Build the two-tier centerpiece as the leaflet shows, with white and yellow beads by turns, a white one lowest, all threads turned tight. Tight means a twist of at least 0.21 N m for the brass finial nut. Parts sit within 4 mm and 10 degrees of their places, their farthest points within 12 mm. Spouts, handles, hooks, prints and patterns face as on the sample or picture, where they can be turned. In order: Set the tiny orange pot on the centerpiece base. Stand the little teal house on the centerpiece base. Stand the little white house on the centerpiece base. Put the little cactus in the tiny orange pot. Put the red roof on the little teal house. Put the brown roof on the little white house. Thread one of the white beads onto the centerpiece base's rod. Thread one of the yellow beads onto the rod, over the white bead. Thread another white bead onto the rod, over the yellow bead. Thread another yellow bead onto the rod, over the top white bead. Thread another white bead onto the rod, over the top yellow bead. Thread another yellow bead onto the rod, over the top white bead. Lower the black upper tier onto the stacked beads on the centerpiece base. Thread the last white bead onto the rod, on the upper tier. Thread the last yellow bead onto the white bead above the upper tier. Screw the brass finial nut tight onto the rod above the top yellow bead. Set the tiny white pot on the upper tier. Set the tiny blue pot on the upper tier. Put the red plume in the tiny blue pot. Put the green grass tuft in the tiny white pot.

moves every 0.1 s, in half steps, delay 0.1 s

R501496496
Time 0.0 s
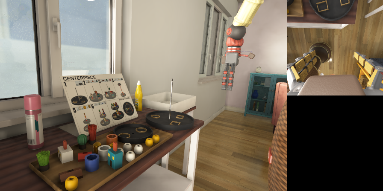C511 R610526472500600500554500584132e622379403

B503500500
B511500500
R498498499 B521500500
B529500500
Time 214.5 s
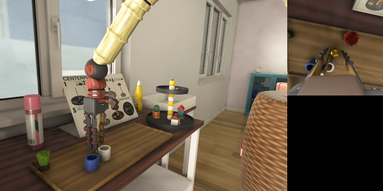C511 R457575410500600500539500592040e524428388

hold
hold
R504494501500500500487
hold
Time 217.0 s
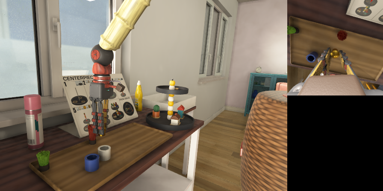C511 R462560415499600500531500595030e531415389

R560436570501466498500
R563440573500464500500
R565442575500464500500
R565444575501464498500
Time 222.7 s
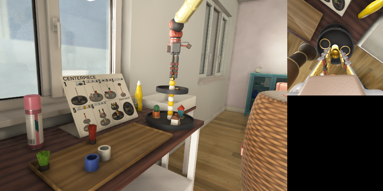C511 R544513512500600500505500600030e584394428

R501498496500536500500
R501498496500542500500
R501498496500566500500
R501498496500594500500
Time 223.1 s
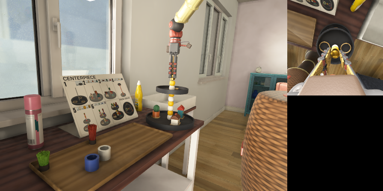C511 R544514512500600500533500595030e584394428

R501498496500608500500
R502498494500612500500
R502498494500612500500
R502498494500612500500
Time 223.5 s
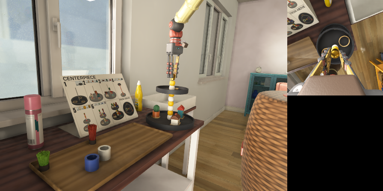C511 R544514512500600500588500548030e584394428

R502498494500610500500
R501498496500610500500
R501498496500612500500
R501498496500612500500
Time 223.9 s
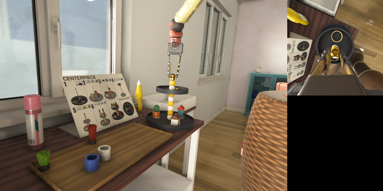C511 R544514512500600500598500479030e584394428

R501498496500612500500
R499498496500612500500
R499498496500610500500
R499498496500610500500
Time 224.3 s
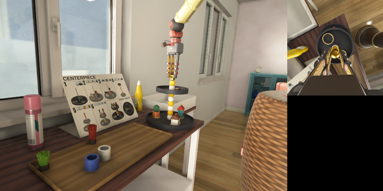C511 R544514512500600500551500414030e584394428

R501498496500612500500
R501498496500612500500
R501498496500610500500
R501500496500604500510
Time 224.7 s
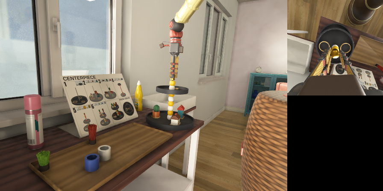C511 R544514512500600500463500407030e584394428

R501500496500566500509
R501498496500526500500
hold
hold
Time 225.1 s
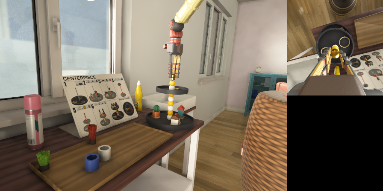C511 R544514512500600500423500436030e584394428

R501496498
R501494498500492500500
R501496498500454500500
R501496496500412500500
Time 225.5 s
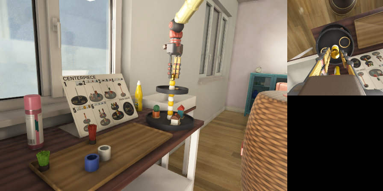C511 R544514512500600500423500436039e584394428

R501496496500390500500
R501494496499388502500
R501496496499388502500
R501496498500388500500
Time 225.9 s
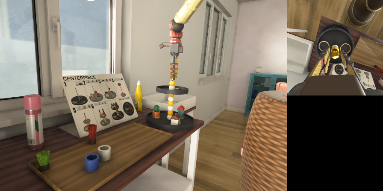C511 R544514512500600500486500401039e584394428

R501496498502388501500
R501496496502388501500
R501496496500388500500
R501496496500388500500
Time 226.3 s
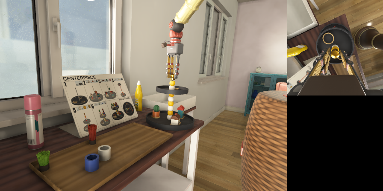C511 R544514512500600500563500422039e584394428

R501496498500388500500
R501496496500388500500
R501496496500388500500
R501496496500388500500
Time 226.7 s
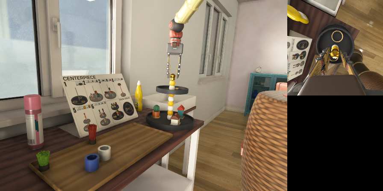C511 R544514512500600500600500493039e584394428

R501496498500386500500
R501496498500386500500
R501496498499388502500
R501496496501388502500
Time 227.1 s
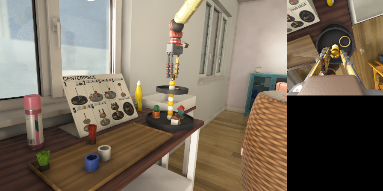C511 R544514512500600500572500569039e584394428

R503496497502388501500
R501496496502388501500
R499496496500388500500
R501498498500388500500
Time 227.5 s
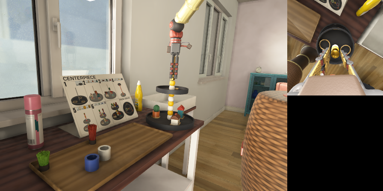C511 R544514512500600500499500600039e584394428

R501496498500388500500
R501496496502388501500
R501496496502388501500
R501496496500388500500
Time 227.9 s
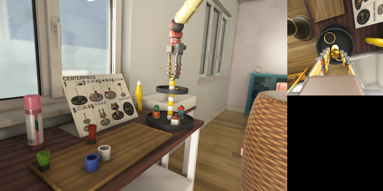C511 R544514512500600500433500575039e584394428

R501496496500388500500
R501496498500394500488
R501496496500432500500
Re495498509
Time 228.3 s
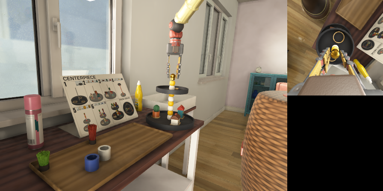C511 R544514512500600500400500493039e584395428

R501496496
hold
hold
hold
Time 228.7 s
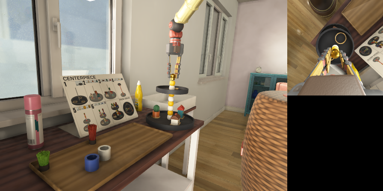C511 R544514512501600500402500483030e583394428

hold
R501496496500546500500
R501496496500592500500
R501496496500610500500
R501496496500612500500
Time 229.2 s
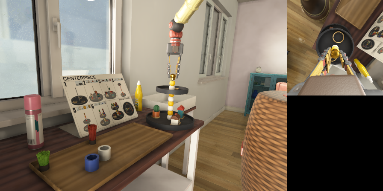C511 R544514512500600500401500515030e584394428

R501496496500612500500
R503496497500612500500
R503496497500612500500
R503496497500612500500
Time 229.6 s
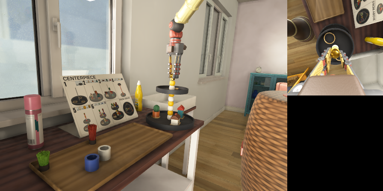C511 R544514512500600500435500576030e584394428

R501496496500612500500
R501496496500612500500
R501496496498612499500
R501496496498614499500
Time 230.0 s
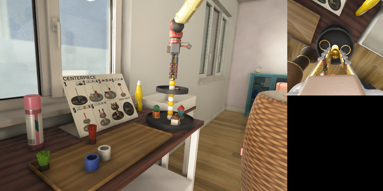C511 R544514512500600500521500598030e584394428

R502496494500614500500
R502496494500612500500
R502496494498612499500
R502496494498612499500
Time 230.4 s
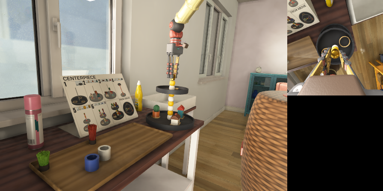C511 R544514512500600500586500551030e584394428

R502496494500612500500
R502496494500612500500
R502498494498612499500
R501498496498612499500
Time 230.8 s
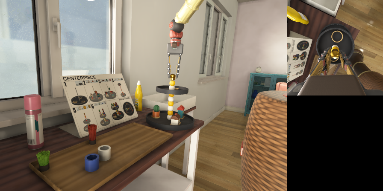C511 R544514512500600500596500471030e584394428

R499498496500612500500
R499498496500614500500
R499498496498614499500
R499498496498612499500
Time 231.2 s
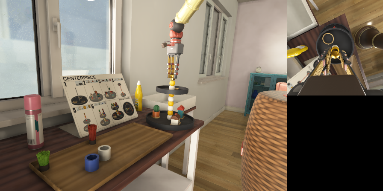C511 R544514512500600500553501415030e584394428

R499498496500612500500
R499496496500612500500
R501496496498612499500
R501496496500604500509
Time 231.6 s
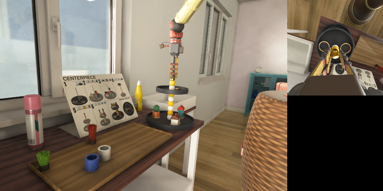C511 R544514512500600500474500403030e584394428

R501496496500566500500
R501496496500526500500
hold
R501496498
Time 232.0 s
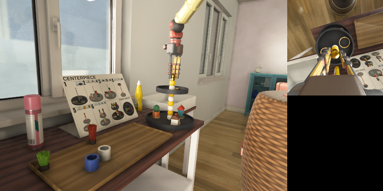C511 R544514512500600500424500436036e584394428

hold
R501496498500492500500
R501496498500454500500
R501496496500412500500
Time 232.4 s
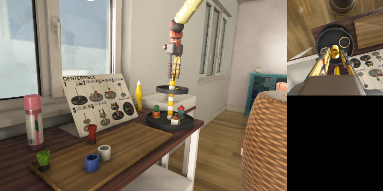C511 R544514512500600500425500434039e584394428

R501496496500392500500
R501496496500388500500
R501496496500388500500
R501496496499388502500
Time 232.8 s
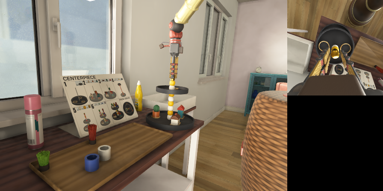C511 R544514512500600500486500401039e584394428

R501496496499388502500
R501496496502388501500
R501496496502388501500
R501496496500388500500
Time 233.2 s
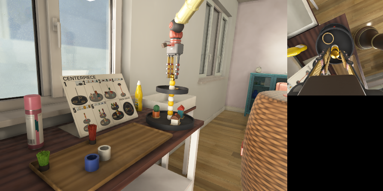C511 R544514512500600500563500422039e584394428

R501496498500388500500
R501496498500388500500
R501496498500388500500
R501496496500388500500
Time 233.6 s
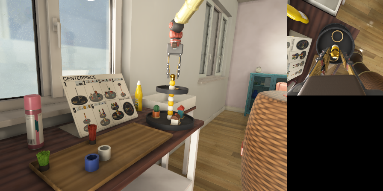C511 R544514512500600500600500493039e584394428

R501496496500388500500
R501496496502386501500
R501496498501386502500
R501496496500388500500
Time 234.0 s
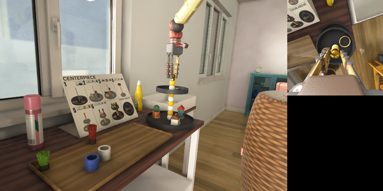C511 R544514512500600500572500569039e584394428

R502496499500388500500
R501496498500388500500
R501496496500388500500
R501496496502388501500
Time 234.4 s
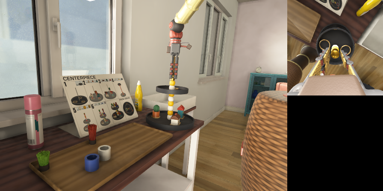C511 R544514512500600500509500600039e584395428

R501496496502388501500
R501496496500388500500
R501496496500388500500
R501496498500388500500
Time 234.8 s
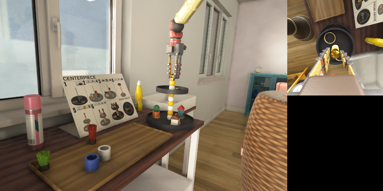C511 R544514512500600500426500567039e584394428

R501496498500388500500
R501496496499396502488
R501496496499434502500
R501496496500474500500
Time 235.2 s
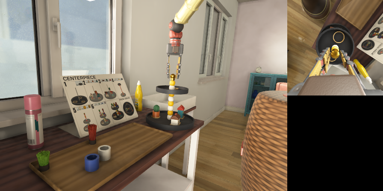C511 R544514512500600500400500502039e584395428

Re494500509
hold
hold
hold
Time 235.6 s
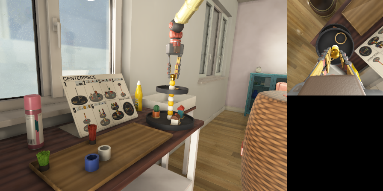C511 R544514512500600500402500482030e583394428

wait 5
R501496496502546501500
R503496497500592500500
R503496497500610500500
R503496497500612500500
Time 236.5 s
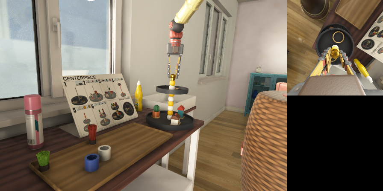C511 R544514512500600500401500514030e584394428

R503496497500612500500
R503496497500612500500
R503496495500612500500
R503496495498614499500
